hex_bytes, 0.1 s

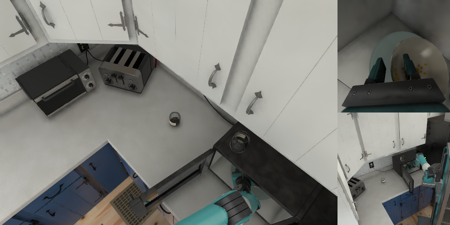R 355 1116 373, 31 59 75, 91 -40 -6, 44. Camera 1205, -1 84 54, 100 2 0

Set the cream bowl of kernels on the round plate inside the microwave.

7FA8047EB800800800872
